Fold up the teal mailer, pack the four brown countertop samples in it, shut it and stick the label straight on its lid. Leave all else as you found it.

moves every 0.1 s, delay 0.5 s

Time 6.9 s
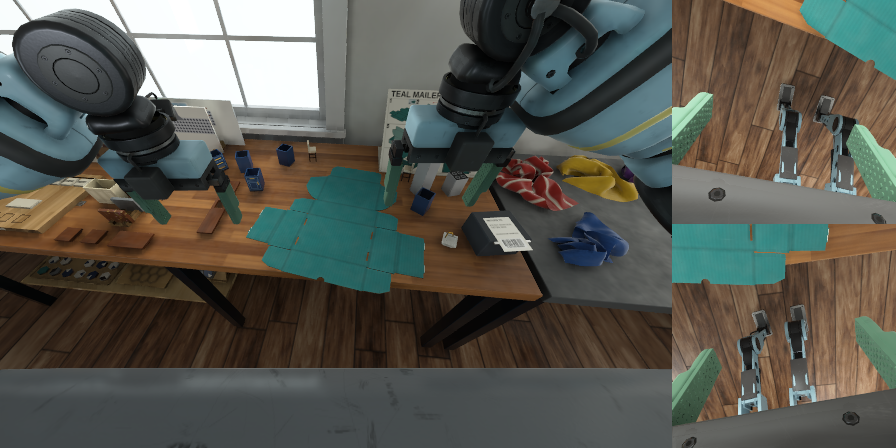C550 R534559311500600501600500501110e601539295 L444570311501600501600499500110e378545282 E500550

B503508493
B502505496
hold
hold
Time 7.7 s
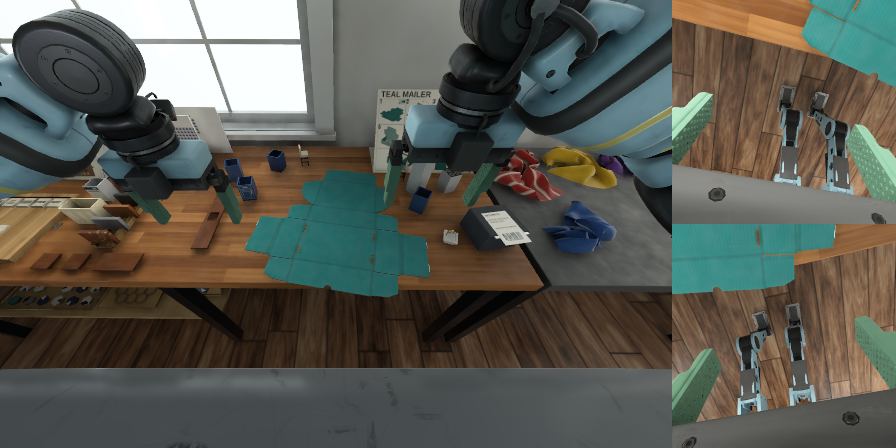C550 R534559311500600501600500501110e602539295 L444570311501600501600499500110e379545280 E500550

R495501497498502503500
R493502495497502505500
R490502493496503506500e502501499
R488502492495504507500e504500498
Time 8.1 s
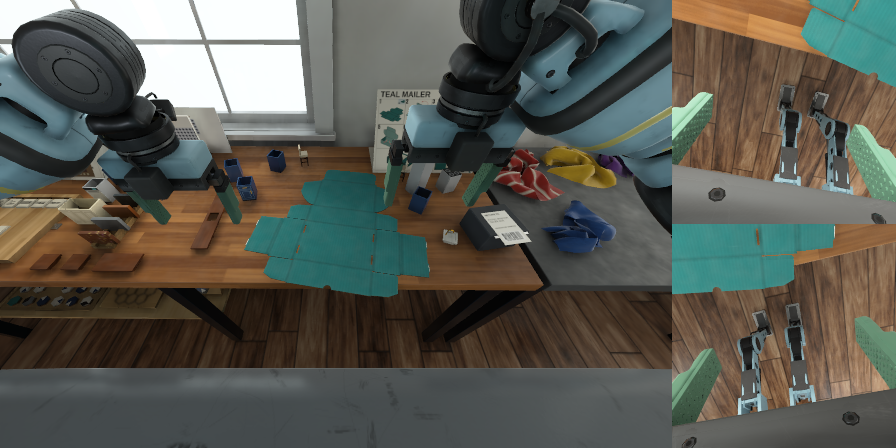C550 R534559311500600501600500501110e601539295 L444570311501600501600499500110e378545280 E500550

R485501490494505509500e503502498
R484500488492506510500e504504498
R482499487491507511500e504505498
R480498486489508512500e504507498
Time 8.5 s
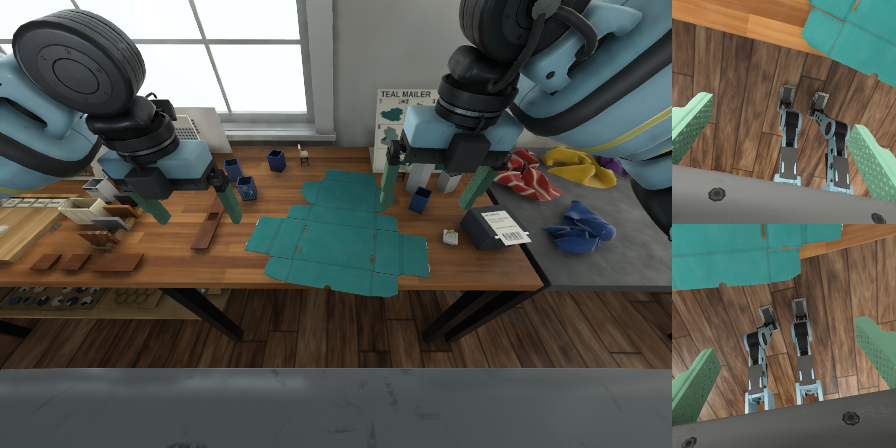C550 R531560310494600497600506498110e602540295 L444570311501600501600499500110e378545280 E500550

R479494484488509513500e504507498
R477492483486511514500e506507497
R477489483483512515500e507507496
R476485483481512515500e506507496
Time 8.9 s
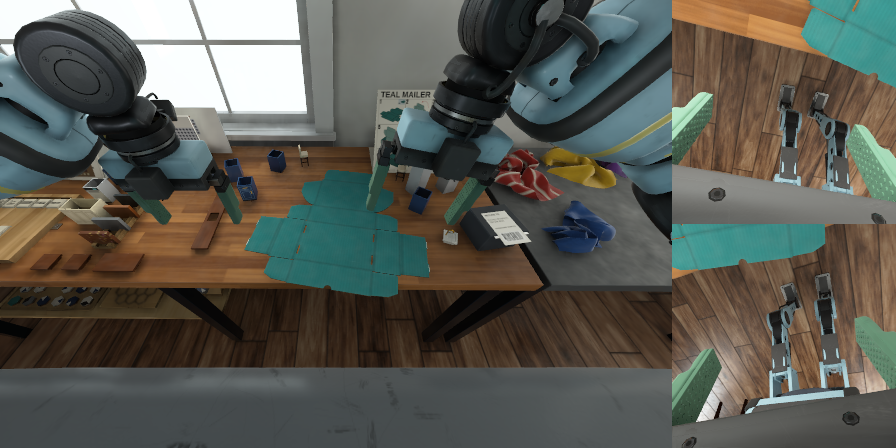C550 R525560305480597488597519488110e603541295 L444571311501600501600499500110e378545280 E500550

R476481483479513515500e505508497
R477476484476514515500e506509496
R478473486473515514500e506510496
R480467490471516514500e506508495
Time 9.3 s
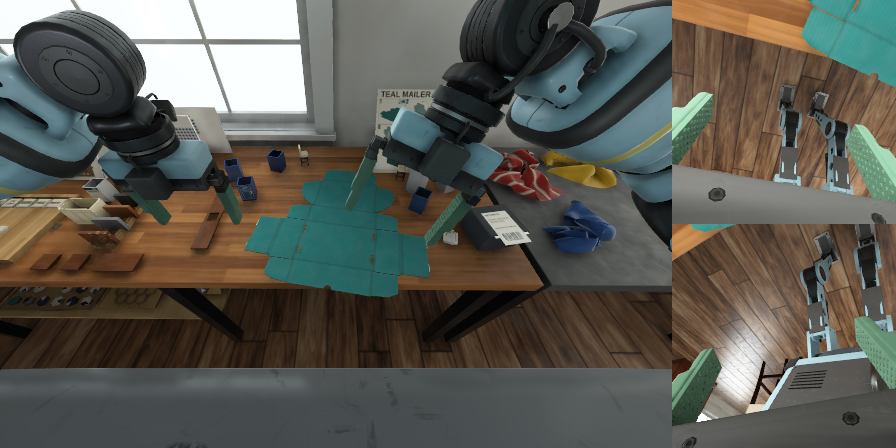C550 R514557297455585472587535465110e605544293 L444570311501600501600499500110e378545280 E500550

R482465494468516514500e507510494
R485463499466516513500e507510494
R488461506464516513500e507510494
R491460512462515513500e507510494
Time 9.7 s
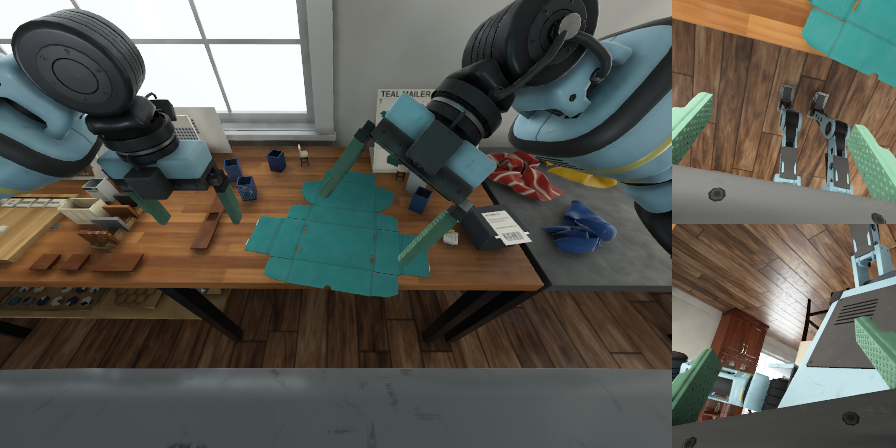C550 R505548290434563460571536439110e608547292 L444570311501600501600499500110e378545280 E500550

R495461518459514512500e507510494
R499464525457514511500e507510493
R503467533455514512500e507511492
R507472539454513512500e507510492
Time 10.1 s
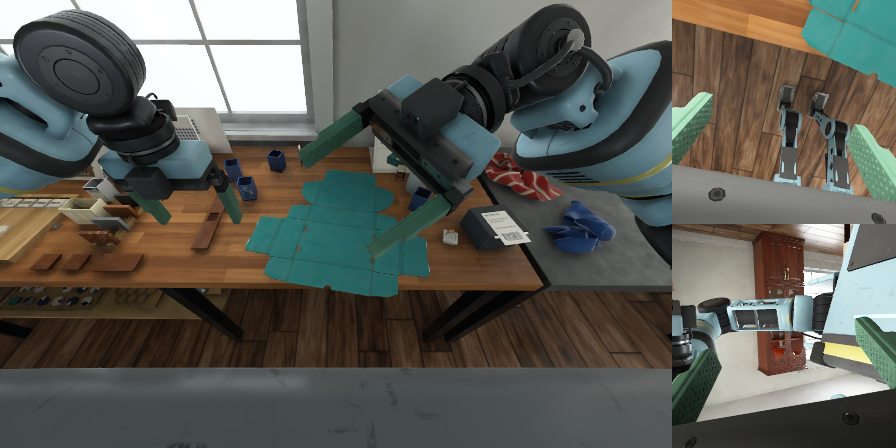C550 R497532289414526456548509412110e611551290 L444571311501600501600499500110e378545280 E500550

R511480544453512512500
R515488548453511512500
R518498550453511512500
R520507552452512512500
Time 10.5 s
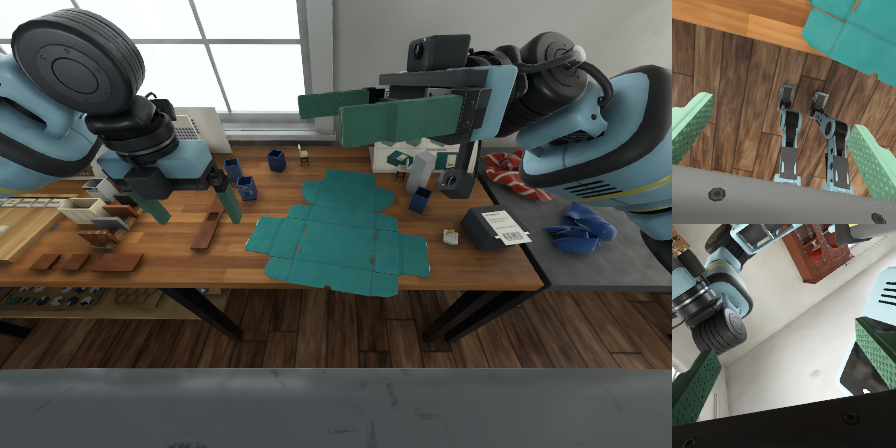C550 R495515298405487473530459414110e614555287 L444570311501600501600499500110e378545280 E500550

R522516551453512512500
R524524549455512513500
R525531544457513513500
R526539540457514512500
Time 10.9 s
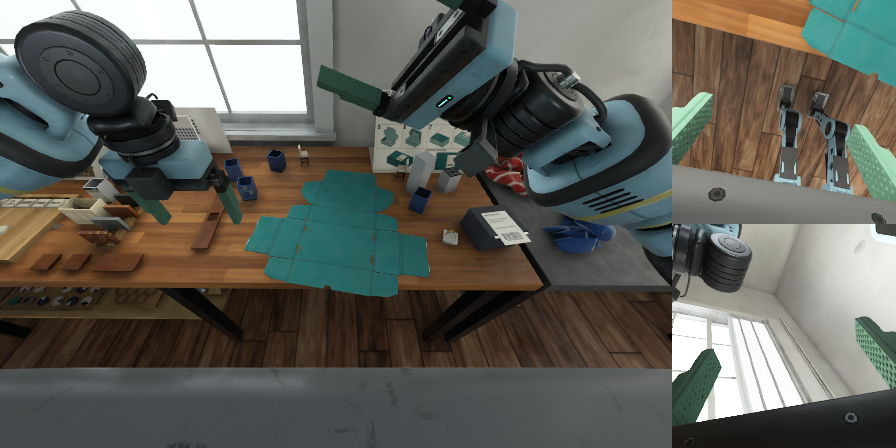C550 R501508318408463509530415457110e617559283 L444571311501600501600499500110e378545280 E500550

R527544534459514511500
R528547528461515510500
R527550522464515509500
R527551515466516508500
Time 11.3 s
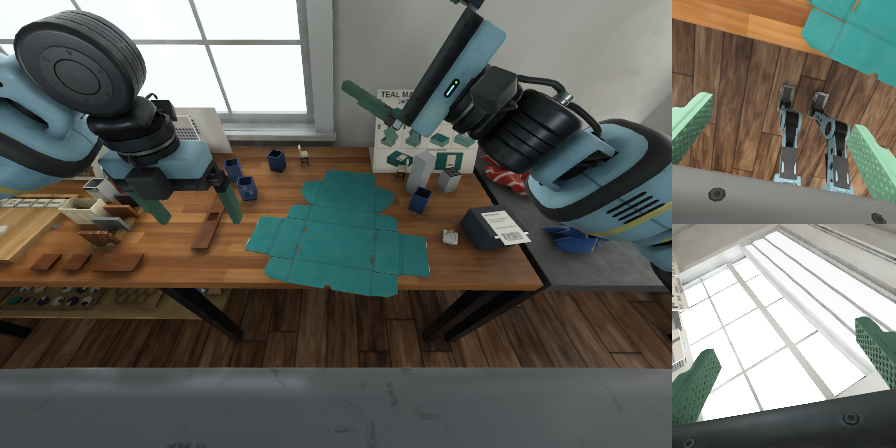C550 R511516340420468551545412515110e619563280 L444571311501600501600499500110e378545280 E500550

R526551509467516507500
R525550503469516505500
R525548498471516504500e499509498
R524546492473515503500e498511497
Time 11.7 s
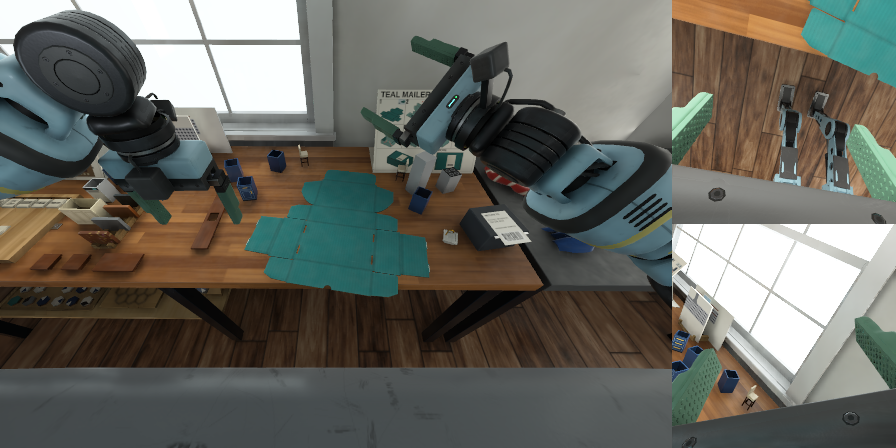C550 R523536354438497578565443550110e620567277 L444571311501600501600499500110e378545280 E500550

R522544488474514502500e498509497
R521539485476514501500e498507498
R520537482477513500500e498507498
R519533481479512499500e499507498
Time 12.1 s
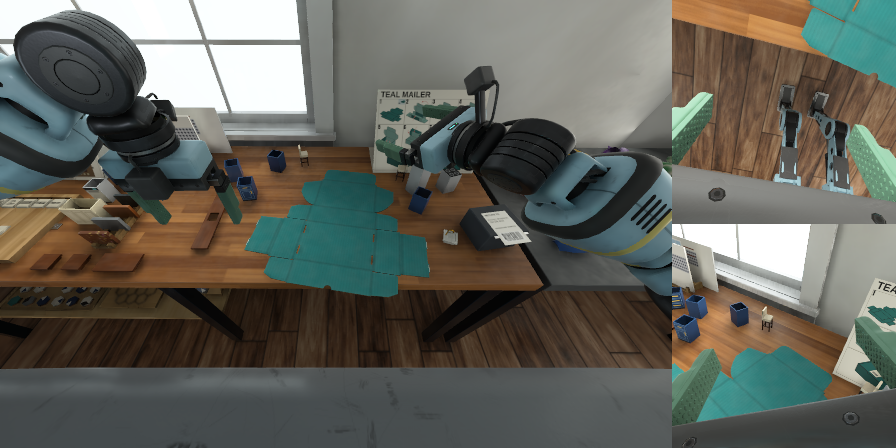C550 R534558357456532584582476552110e620570276 L444571311501600501600499500110e378545280 E500550

R518529479480512499500e499506498
R517526478482511498500e499506498
R516522478484510498500e499505498
R515520478484509498500e499505498
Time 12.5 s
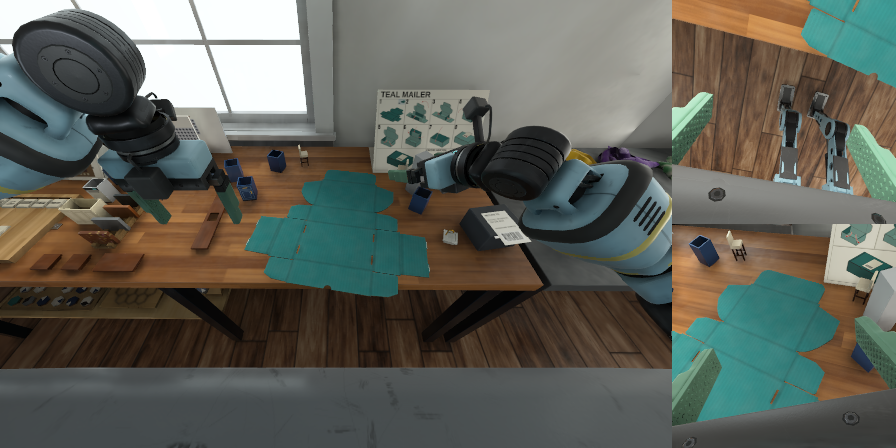C550 R544577351472562573592497538110e620574274 L444571311501600501600499500110e378545280 E500550

R513516480486508497500e498504499
R511514482488507497500e498504499
R510512483489506497500e499504499
R509509485491505498500e499503499
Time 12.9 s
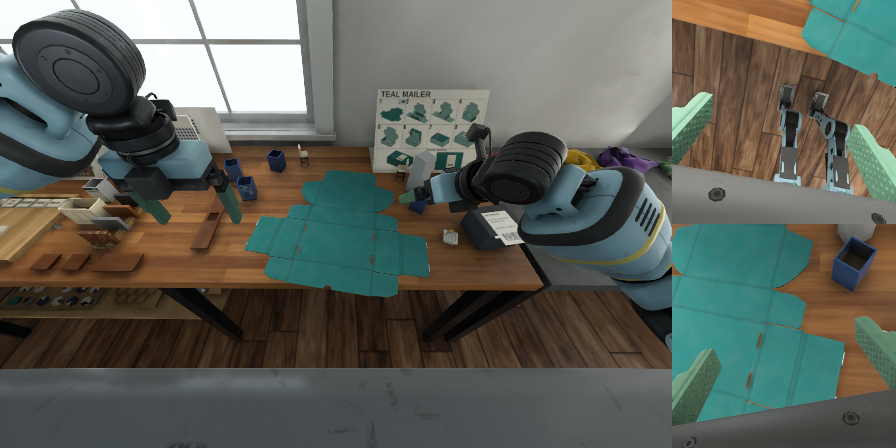C550 R552589342485581556598504521110e620577273 L444570311501600501600499500110e378545280 E500550

R507507487492504498500e499503499
R507505489493503498500e499502499
R505504492495503498500
R503503494497502499500
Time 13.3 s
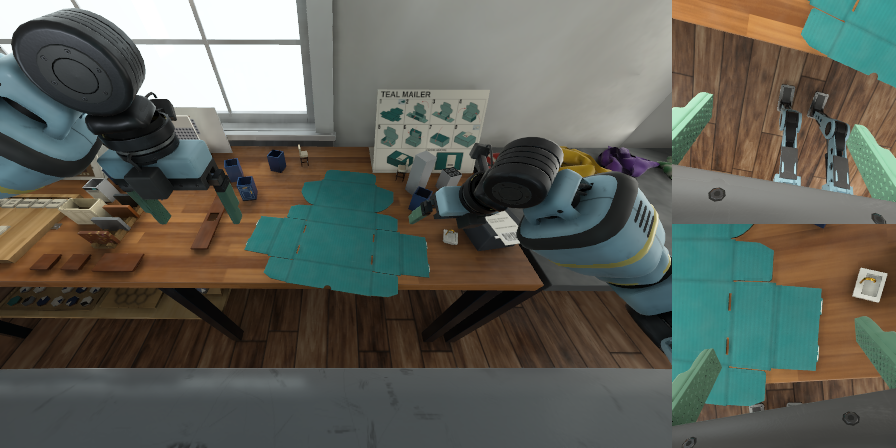C550 R558597332495592538600503507110e619578272 L444570311501600501600499500110e378545280 E500550

R501501497
R501500499
hold
hold
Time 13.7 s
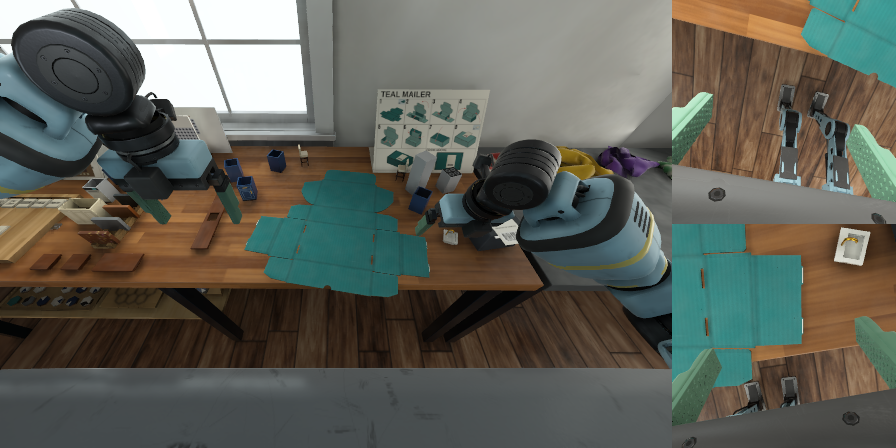C550 R561599328498596530600501502110e619580271 L444570311501600501600499500110e378545280 E500550

R485504494502493499460e500496503 L507515503505511499460e496497496
R471508488504485498460e500491506 L515531506510522498460e493496493
R465510485505482498460e498493507 L518537506512526498460e494505494
R466510485506482498460e493501507 L518536506513526497460e496515495
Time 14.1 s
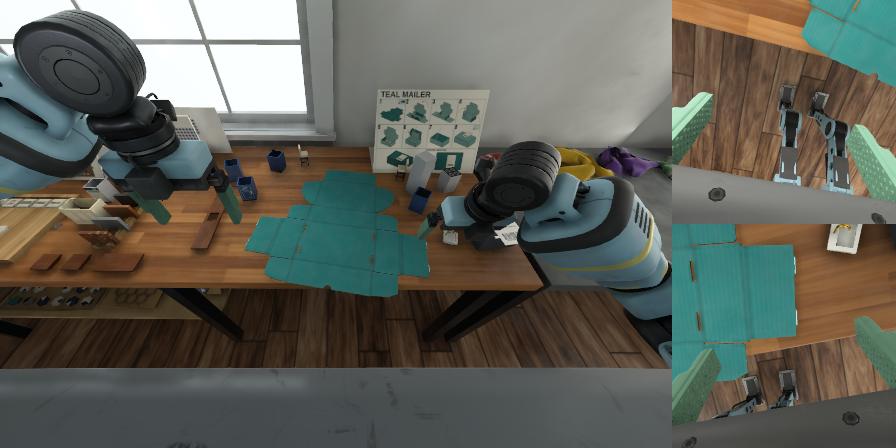C550 R562600327499596528600500501110e619580271 L444571311501600501600499500110e378545280 E500550

R465510484506482498468 L518537505513526497473e496522494
R465510484505482498500 L518536505512526497500e497526494
R465510485505482498500 L519535505512526498500
R467510485506482498500 L518535505513526498500
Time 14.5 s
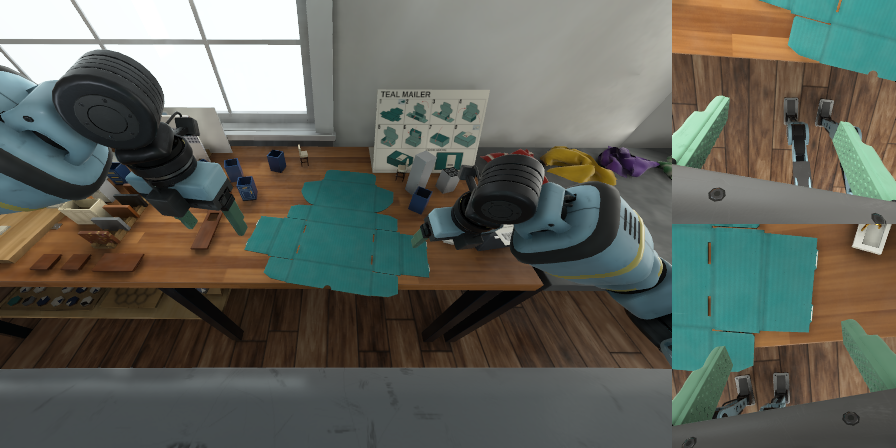C550 R552603323496595532598497519076e619577273 L449581313504599512597499474072e377545279 E500550

R470510486508482497500 L517533504515525498500
R473512487510483495500 L514532502516524500500
R478513490512484493500 L511527501518522502500
R483514494515484491500 L508524499521520502500
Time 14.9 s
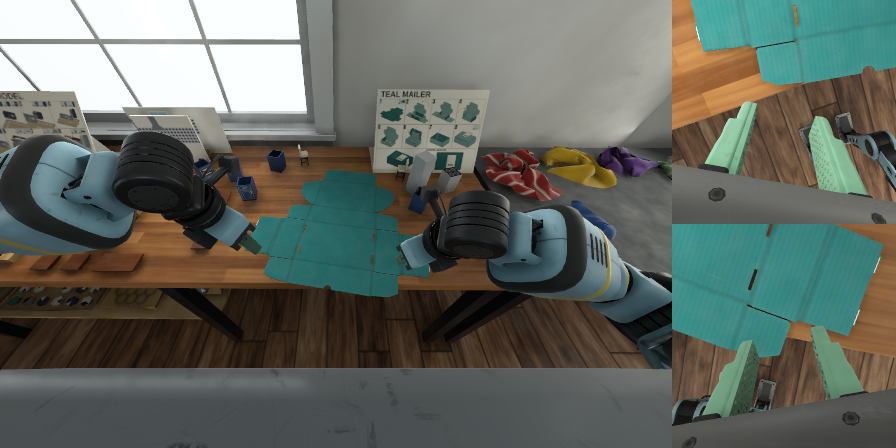C550 R536607315490592538589491544044e613581276 L457597315515595526579504439045e376555276 E500550

R488514498518484490500 L504521497523517503500
R491514500520485489500 L502517496524515505500
R494514498521486488500 L501515496524515505500
R498513494522486488500 L500514496524514505500
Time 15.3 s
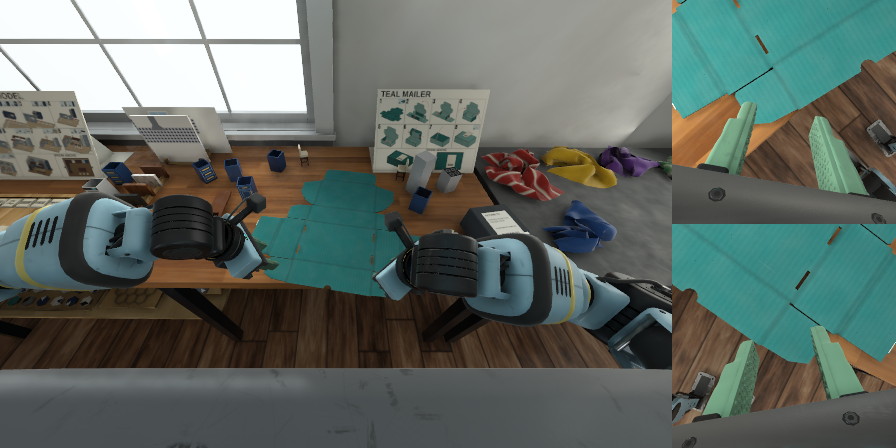C550 R524612310486586549573476564044e606586278 L464610317527587541552522418045e374564272 E500550

R501513490522486488500 L500514495525513505500e493513478
R503513488522486488500 L501513494525514504500e494512478
R501513489522486488500 L501512494525514505500e494513477
R498513492522486488500 L501513493525514505500e496514478
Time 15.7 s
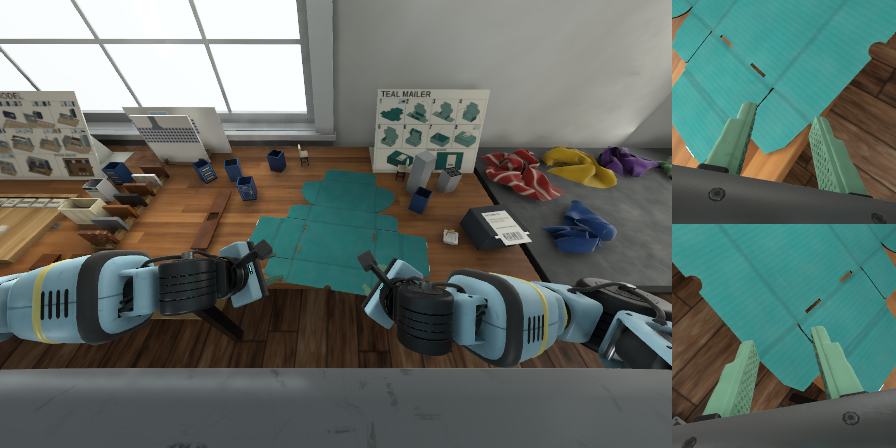C550 R520619309486571569551446567044e604589278 L465618315535571561529554421045e371571264 E500550

R496511494521487489500 L501511493525514504500
R497512494519488489500 L501511493523513504500e499516477
R498507496513492493500 L501507495514508503500e500512483
hold
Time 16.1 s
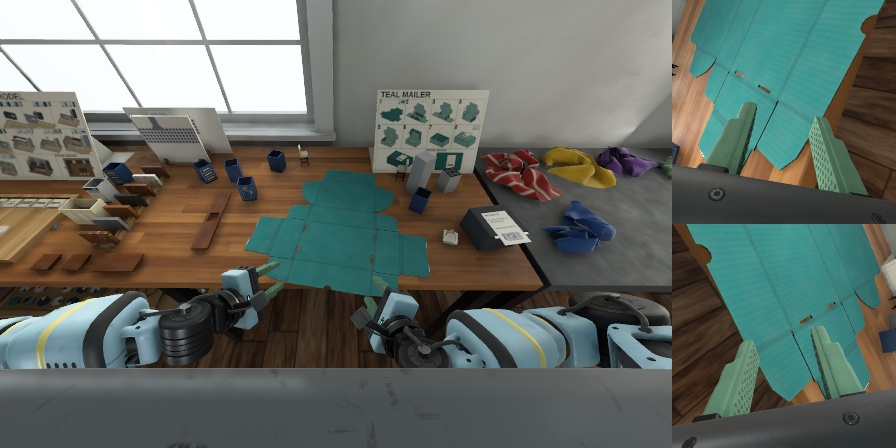C550 R521625304480548586525418552044e606592273 L465625313545548576509582443045e368577254 E500550

R500500500
L500500500501500500500
L500500500
hold
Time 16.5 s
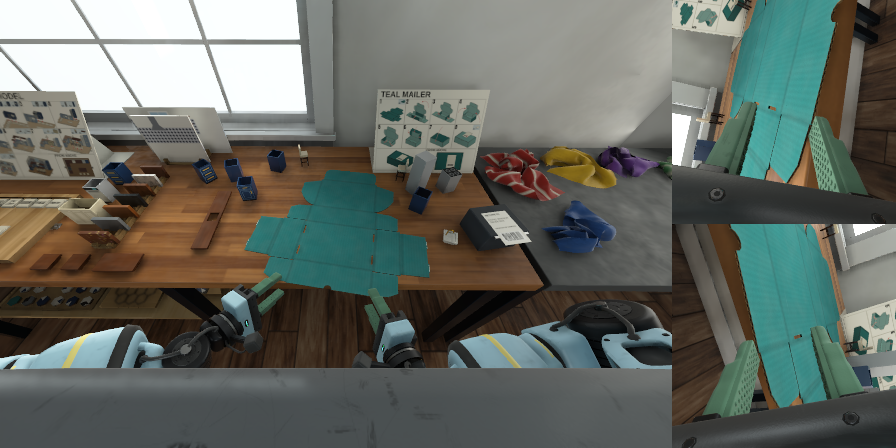C550 R519630302470527592504405530044e607593272 L466630310556527578496595470045e368583245 E500550

hold
hold
R502511501510500498500
R503521503520500497500
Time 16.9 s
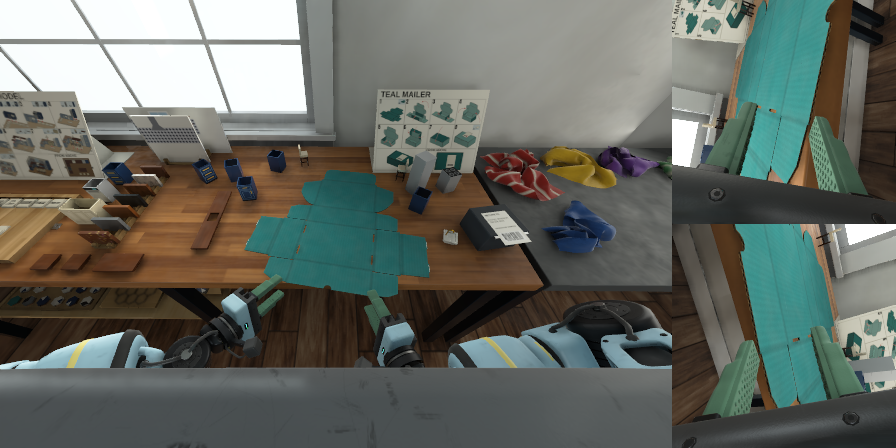C550 R519630302470527592504404529044e607593272 L466630310556526578496596471045e368583245 E500550

R501522509520500497500
R497516518515500497500
R495509521508500498500
R495503519502500500460
R497500512500500500460
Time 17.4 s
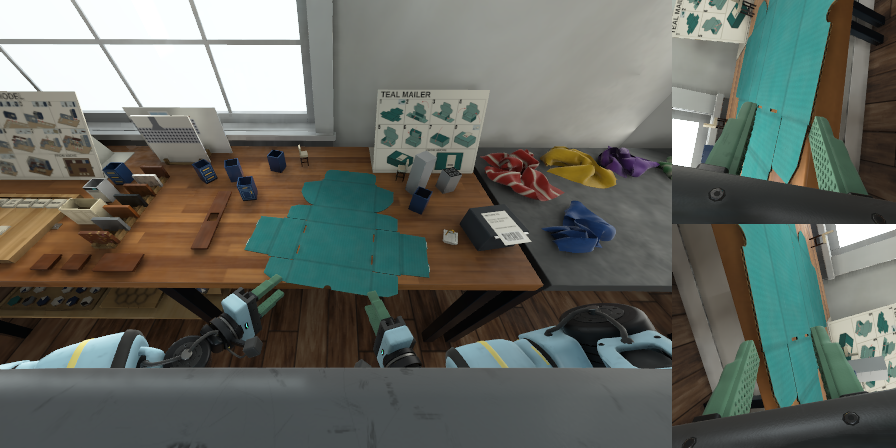C550 R520636303471510595501401511044e604597270 L466630310556526578496596471045e368583245 E500550

R499500504500500500463
hold
hold
hold
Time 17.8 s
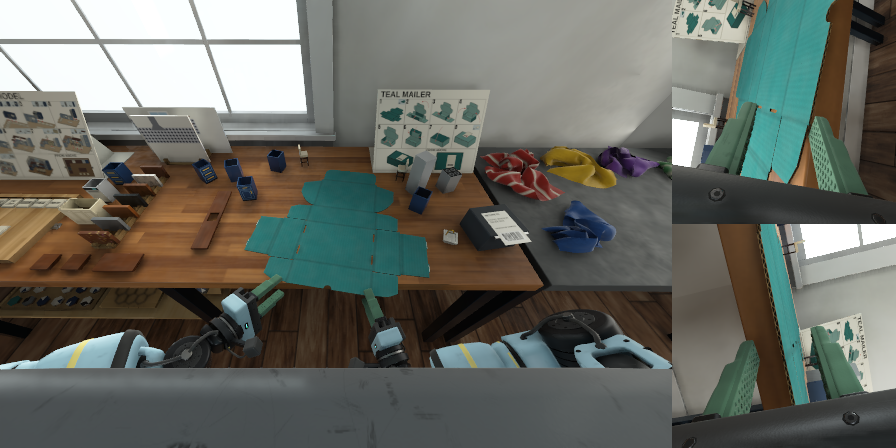C550 R518639311471500596500400500037e600600270 L466629310556526578496596471045e368583245 E500550

hold
hold
R502500498500499500500 L502502496502499500500
R504500495500497500500e506495502 L505505491505497499500
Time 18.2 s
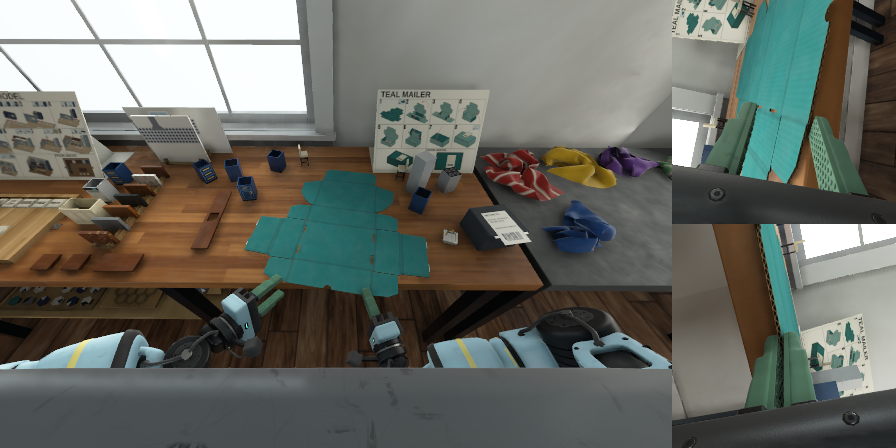C550 R518639312471500596500400500003e599600271 L466629310556526578496596471045e368583245 E500550

R506500492500495500500 L509510485509495499500
R508499490500493500500 L512513480512494499500
R509499490500492500500 L513514477514493499500
R508500490500493500500 L511513479513493499500
R505500493500495500500 L508511484510495499500
R502500496500497500500e507498495 L505507489507497500500
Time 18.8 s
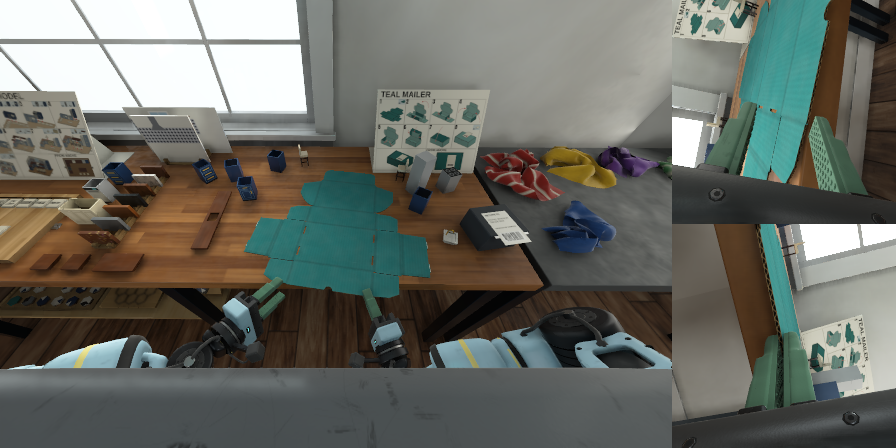C550 R519639310468500595500400500003e602598271 L467631307554521581497597476045e370589243 E500550

R501500498 L503503494504498500500
L501501498501499500500
hold
hold
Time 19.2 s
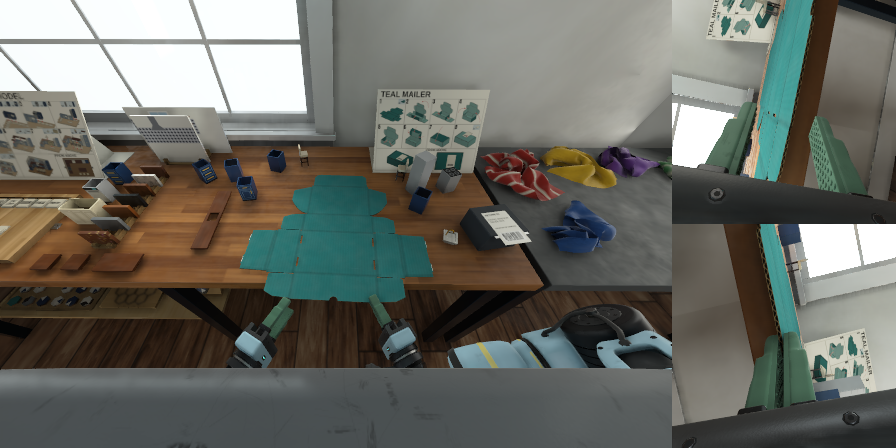C550 R523639306458501591500400500003e608594270 L472637298546504589500600495045e379601238 E500550

L506500514
L511500526e510504517
L511500524e509503516
L507501515
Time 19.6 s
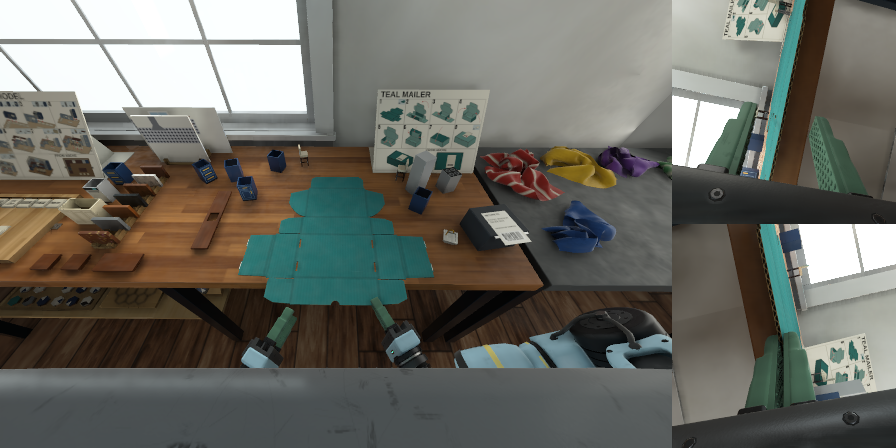C550 R523639305456501590500400500003e609594269 L473638296543500590500600500045e381603237 E500550

L503500506
hold
hold
L500500500500501500460
